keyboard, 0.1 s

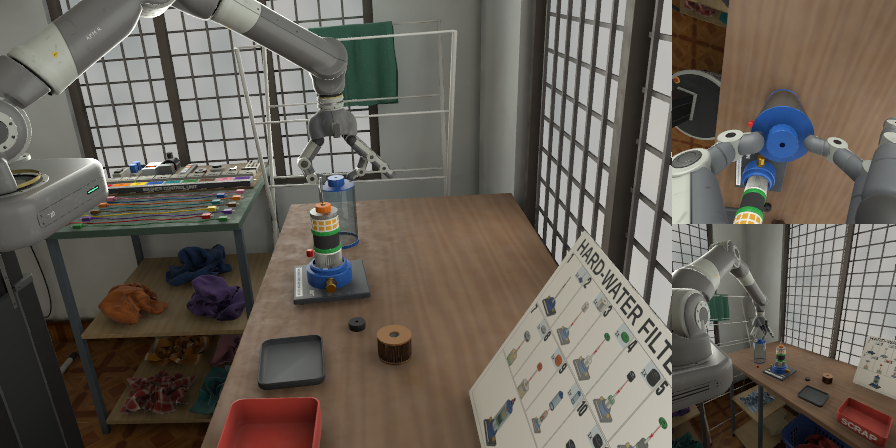R -33 438 1330, 0 100 0, 99 0 17, 48, tips 0 -36 157, 30 125 157, 0 35 160, -30 124 157. Base. Camera 1437, -3 38 92, 100 8 0

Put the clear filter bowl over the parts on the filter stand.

> f1
